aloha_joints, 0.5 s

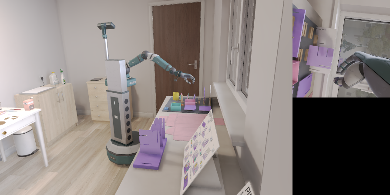R joints 82 53 70 -15 -59, 153 -816 231, -42 -72 -56, 77 -60 20, 18, tips 15 30 124, 21 63 125, 4 64 126. Torso joints 649. Base. Camera -1664 -1716 669, 74 61 -28, 62 -78 -5
[1.431, 0.933, 1.229, -0.261, -1.022, 0.19, 0.015, 0.030, 0.124, 0.021, 0.063, 0.125, 0.004, 0.064, 0.126, 0.649, 0.000, 0.000, 0.000]

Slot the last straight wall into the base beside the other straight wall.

[1.432, 0.934, 1.229, -0.261, -1.022, 0.19, 0.016, 0.029, 0.124, 0.022, 0.064, 0.125, 0.004, 0.064, 0.126, 0.649, 0.131, -0.007, -0.108]
